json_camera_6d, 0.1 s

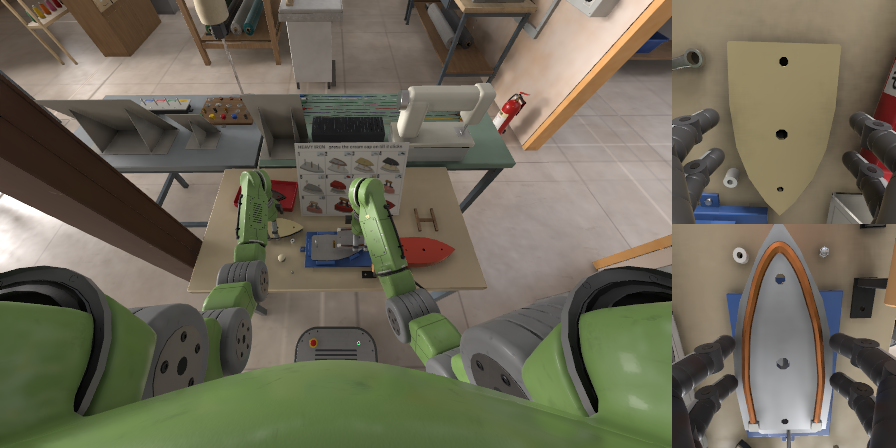R 83 45 801, 1 49 87, 1 87 -49, 74, tips 19 -46 147, 18 44 147, -18 47 147, -18 -49 147. L -245 2 902, 0 50 87, -2 -87 50, 104, tips 19 60 147, 18 -60 147, -18 -60 147, -18 60 147. Base. Head 0 60. Camera 826, 0 -50 -87
{"right": {"position": [0.083, 0.045, 0.801], "rotation": [1.000, -0.014, -0.006, 0.009, 0.869, -0.495], "gripper": 0.074, "thumb": [0.019, -0.046, 0.147], "index": [0.018, 0.044, 0.147], "middle": [-0.018, 0.047, 0.147], "ring": [-0.018, -0.049, 0.147]}, "left": {"position": [-0.245, 0.002, 0.902], "rotation": [-1.000, 0.016, -0.007, -0.018, -0.866, 0.499], "gripper": 0.104, "thumb": [0.019, 0.060, 0.147], "index": [0.018, -0.060, 0.147], "middle": [-0.018, -0.060, 0.147], "ring": [-0.018, 0.060, 0.147]}, "base": [0.000, 0.000, 0.000], "head": [0.001, 1.049]}

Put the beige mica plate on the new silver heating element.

{"right": {"position": [0.029, 0.043, 0.799], "rotation": [1.000, -0.010, 0.002, 0.009, 0.870, -0.494], "gripper": 0.059, "thumb": [0.019, -0.030, 0.145], "index": [0.018, 0.019, 0.143], "middle": [-0.018, 0.017, 0.142], "ring": [-0.018, -0.017, 0.143]}, "left": {"position": [-0.246, 0.001, 0.902], "rotation": [-1.000, 0.015, -0.005, -0.015, -0.866, 0.499], "gripper": 0.104, "thumb": [0.019, 0.060, 0.147], "index": [0.018, -0.060, 0.147], "middle": [-0.018, -0.060, 0.147], "ring": [-0.018, 0.060, 0.147]}, "base": [0.000, 0.000, 0.000], "head": [0.001, 1.047]}
